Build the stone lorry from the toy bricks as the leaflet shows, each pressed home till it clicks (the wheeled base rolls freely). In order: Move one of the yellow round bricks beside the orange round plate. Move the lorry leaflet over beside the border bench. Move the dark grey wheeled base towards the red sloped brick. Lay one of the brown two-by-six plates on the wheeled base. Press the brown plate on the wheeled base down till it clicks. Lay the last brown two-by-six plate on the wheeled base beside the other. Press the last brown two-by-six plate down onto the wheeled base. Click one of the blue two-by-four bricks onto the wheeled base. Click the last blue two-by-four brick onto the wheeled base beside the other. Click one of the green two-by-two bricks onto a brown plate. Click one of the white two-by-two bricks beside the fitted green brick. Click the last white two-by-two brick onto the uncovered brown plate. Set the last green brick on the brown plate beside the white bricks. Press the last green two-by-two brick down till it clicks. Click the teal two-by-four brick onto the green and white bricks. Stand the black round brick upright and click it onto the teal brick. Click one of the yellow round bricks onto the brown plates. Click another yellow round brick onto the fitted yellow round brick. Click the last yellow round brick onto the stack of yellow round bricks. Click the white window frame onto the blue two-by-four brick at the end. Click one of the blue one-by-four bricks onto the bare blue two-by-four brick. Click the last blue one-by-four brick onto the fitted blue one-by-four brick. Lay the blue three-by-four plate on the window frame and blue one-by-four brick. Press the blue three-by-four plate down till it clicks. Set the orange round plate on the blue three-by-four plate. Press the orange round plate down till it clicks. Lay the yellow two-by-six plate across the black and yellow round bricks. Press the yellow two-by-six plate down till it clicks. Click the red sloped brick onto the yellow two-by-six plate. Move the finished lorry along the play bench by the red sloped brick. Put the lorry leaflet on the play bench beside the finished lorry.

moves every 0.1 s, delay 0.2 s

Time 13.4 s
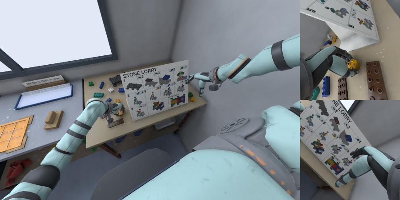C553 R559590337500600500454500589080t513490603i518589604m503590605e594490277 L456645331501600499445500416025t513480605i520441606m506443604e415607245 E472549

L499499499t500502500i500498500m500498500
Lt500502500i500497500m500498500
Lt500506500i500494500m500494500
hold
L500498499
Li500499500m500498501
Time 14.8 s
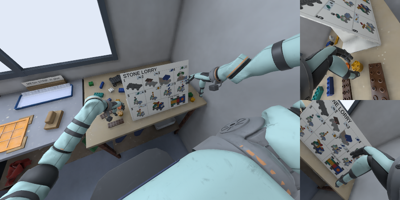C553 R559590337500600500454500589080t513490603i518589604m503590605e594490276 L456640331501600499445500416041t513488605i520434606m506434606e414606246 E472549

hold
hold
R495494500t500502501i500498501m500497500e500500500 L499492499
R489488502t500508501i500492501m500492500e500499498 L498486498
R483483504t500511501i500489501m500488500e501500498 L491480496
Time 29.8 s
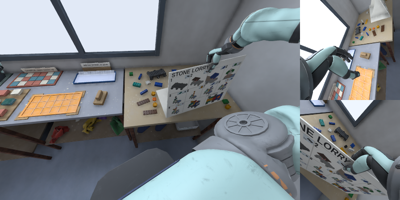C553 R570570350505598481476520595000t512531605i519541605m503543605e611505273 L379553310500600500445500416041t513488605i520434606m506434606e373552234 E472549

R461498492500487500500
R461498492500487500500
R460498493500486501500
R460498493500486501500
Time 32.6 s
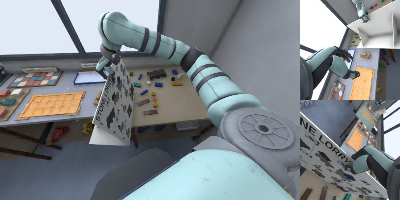C553 R460577333522598499402522504000t513531604i518541605m503543605e543552337 L379553310500600500445500416041t513488605i520434606m506434606e374552234 E472549

R490512500500500496500
R485508500500500494500
R482505499500500492500
R481505499500500492500
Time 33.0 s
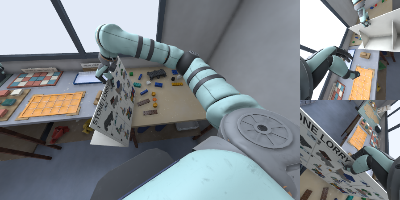C553 R457584333527596499404527504000t513532604i518541605m502542604e539555336 L379553310500600500445500416041t513488605i520434606m506434606e374552233 E472549

R482505499500500492500
R483506500500500492500
R483507500500500492500
R484507500500500493500
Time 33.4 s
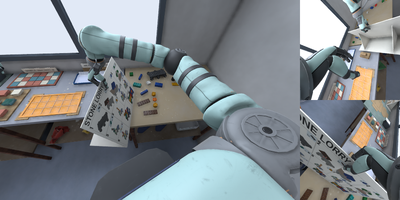C553 R449587333539592498408539504000t513531604i518541605m502542604e527552333 L379553310500600500445500416041t513488605i520434606m506434606e374552234 E472549

R487506500501500494500
R492503500501500496500
R497500499500500498500
R500499499
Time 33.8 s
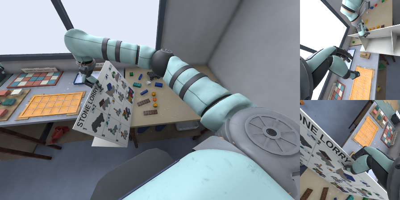C553 R442591334548588498412548504000t513531604i518541605m502542604e514550328 L379553310500600500445500416041t513488605i520434606m506434606e374552234 E472549

hold
hold
hold
hold
hold
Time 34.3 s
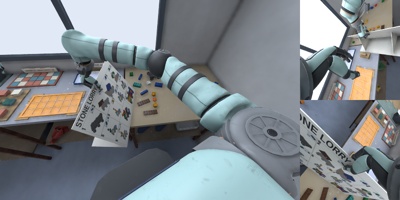C553 R441591334550587497413550504000t513531604i518541605m502542604e512550327 L379553310500600500445501416041t513488605i520434606m506434606e374552234 E472549

R503498500
Rt502520492i498484493m502493497
hold
hold
Ri499486494m500496498
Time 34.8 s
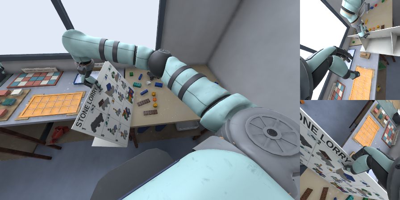C553 R441591334550587498413550504000t513531604i517541605m503542605e512550327 L379553310500600500445501416041t513488605i520434606m506434606e374552234 E472549

hold
Rt501511496i500493497m500498499
Rt500499500i500499500m500499500
Ri499500500m500501500
Rt500498500i499501500
Rt500498500i500501500m500502499
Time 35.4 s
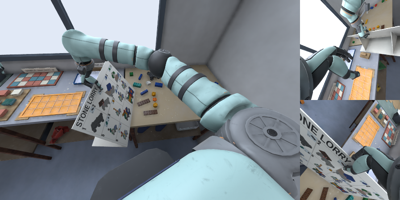C553 R441591334550587498413550504000t513530605i518542605m504542605e512550327 L379553310500600500445501416041t513488605i520434606m506434606e374552234 E472549

Rt500497500i500502500m500503500
Rt501492499i500513500m501510500
Rt500488500i500521500m500514501
Rt500491500i501523497
Rt500496500i501512499m499509500
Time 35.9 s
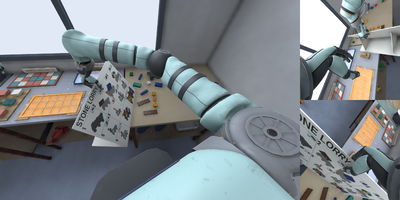C553 R441591334550587498413550504007t513525605i517544606m504547605e512550327 L379553310500600500445501416041t513488605i520434606m506434606e374552234 E472549

Ri501502500
R502499499
R501497499t500498500i500500501m500504500
R499493499
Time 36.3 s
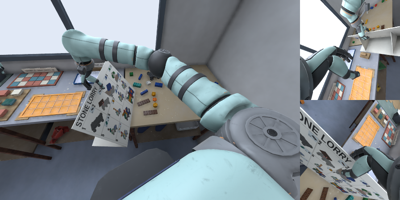C553 R441591334550587498413550504031t513517604i518563605m504560605e512550327 L379553310500600500445501416041t513488605i520434606m506434606e374552234 E472549

R496488499
R492482500
R490478500
R490477500
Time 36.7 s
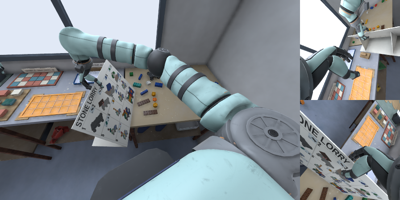C553 R440589334550587497413550504034t513516604i518563606m504563605e510548326 L379553310500600500445500416041t513488605i520434606m506434606e374552234 E472549

R492480500
R495486499
R498491500
hold
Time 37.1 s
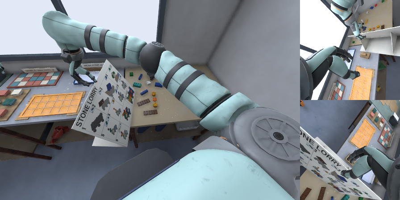C553 R435580334550587497413550503035t513516604i518563606m504564605e504542322 L379553310500600500445501416041t513488605i520434606m506434606e374552234 E472549

R502498499
hold
hold
R502493499
R503486499
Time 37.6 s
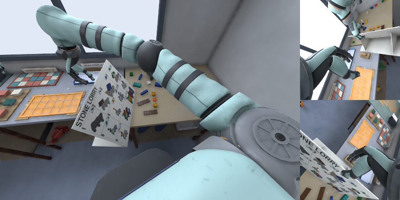C553 R434578334550587497413550504035t513516604i518563606m504564605e503541321 L379553310500600500445501416041t513488605i520434606m506434606e374552234 E472549

R511481496500500504500
R521481492500499508500
R533493489500499513500e547517529
R542505486499499516500
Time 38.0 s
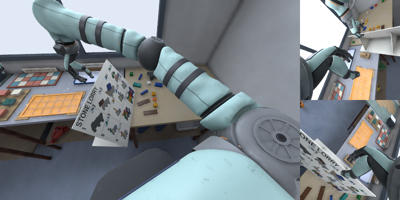C553 R436574334548588498412548504035t513516604i518563606m504564605e506539323 L379554310500600500445501416041t513488605i520434606m506434606e375552234 E472549

R546511485498498517500
R546512484498498517500
R545512483499499517500
R544513483499498517500
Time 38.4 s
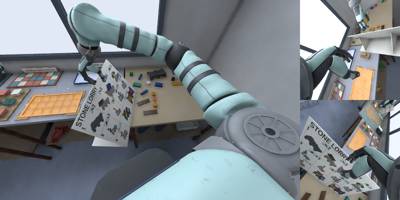C553 R448574329530595499405530502035t513516604i518563606m504564605e531549335 L379553310500600500445501416041t513488605i520434606m506434606e374552234 E472549

R544513484498498517500e561543490
R545513484498498518500
R545514484499498517500
R545514484499498517500
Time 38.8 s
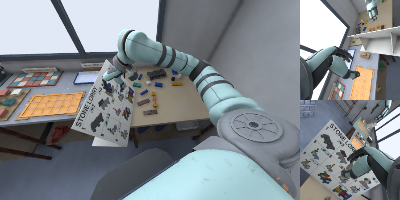C553 R468580321500600498400500499035t513516604i518563606m504564605e558566334 L379553310500600500445501416041t513488605i520434606m506434606e374552234 E472549

R544514484499498517500e562540452
R544514484499498517500e558539441
R542514483499498517500e553536431
R540515482499498518500e549524425
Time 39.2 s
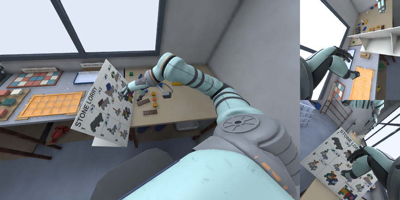C553 R486586314473596497404473496035t513516604i518563606m504564605e586583318 L379553310500600500445501416041t513488605i520434606m506434606e374552234 E472549

R535517480499497518500e558483436
R529518478499498518500e554458450
R521519474498499517500e530484448
R513521470498499517500e505523437
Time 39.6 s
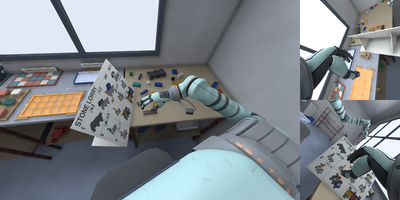C553 R502593306448585495415448493035t513516604i518563606m504564605e610589288 L379553310500600500445501416041t513488605i520434606m506434606e373552234 E472549

R503522465499499517500
R495523462499498517500
R492521463499498516500
R492519467499498513500
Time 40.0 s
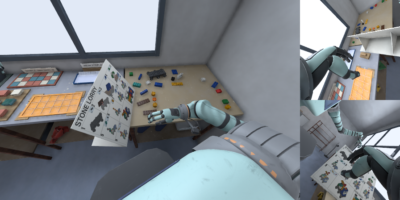C553 R507602294428568492432427494035t513516604i518563606m504564605e615593261 L379553310500600500445500416041t513488605i520434606m506434606e373552234 E472549

R494513475499498509500
R497507485500498506500
R499503493
hold
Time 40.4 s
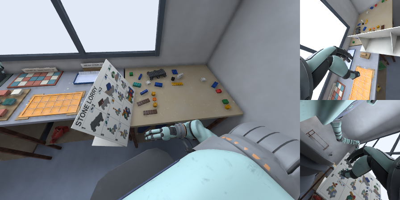C553 R504610280415552490448415494035t513516604i518563606m504564605e605602240 L379553310500600500445501416041t513488605i520434606m506434606e374552235 E472549

hold
hold
hold
hold
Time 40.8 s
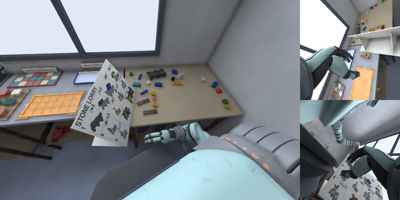C553 R503611278414550489450413494035t513516604i518563606m504564605e604602238 L379553310500600500445500416041t513488605i520434606m506434606e374552235 E472549

hold
R500499500
hold
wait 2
B500499497
